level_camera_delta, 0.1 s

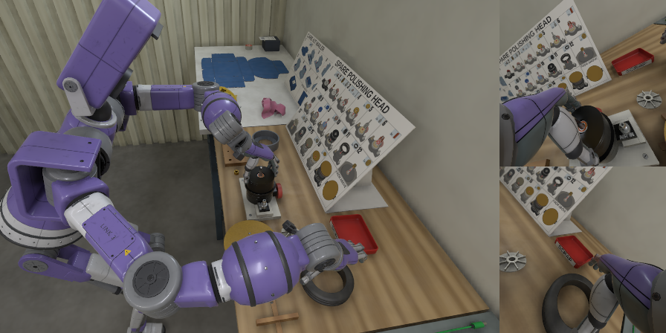R 216 648 376, -2 100 3, 87 0 50, 96, tips 15 -35 108, 21 128 108, 4 129 110, -12 129 106. L 51 602 663, 0 100 -1, -91 -1 -41, 80, tips 14 0 125, 21 -95 125, 3 -95 125, -12 -91 122. Base. Camera 703, 2 65 76, 100 -3 0

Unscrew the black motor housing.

R500501499t500500500i500500500m500500500r500500500 L500500499501440501485t504483501i499513501m501505500r500500500 B500500500
